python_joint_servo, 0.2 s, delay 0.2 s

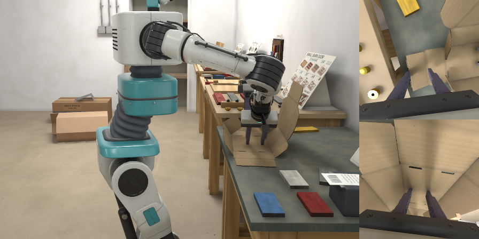R joints 72 42 -103 103 -107 31 -5, 465 -34 799, 22 58 -78, -94 35 0, 46. L joints 84 34 -101 76 -89 74 -159, 537 198 829, -2 -6 -100, -37 -93 6, 60. Torso joints 370. Base. Camera -198 -1328 1225, 26 94 -23, 97 -26 0
right.servo_j([1.253, 0.726, -1.799, 1.797, -1.865, 0.536, -0.087])
right.gripper.move(0.046)
left.servo_j([1.466, 0.587, -1.755, 1.331, -1.545, 1.290, -2.781])
left.gripper.move(0.060)
torso.move(0.370)
base.move(0.000, 0.000, 0.000)

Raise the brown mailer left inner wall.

right.servo_j([1.240, 0.709, -1.809, 1.776, -1.870, 0.539, -0.086])
left.servo_j([1.412, 0.577, -1.763, 1.271, -1.559, 1.242, -2.825])
base.move(0.000, 0.000, 0.001)
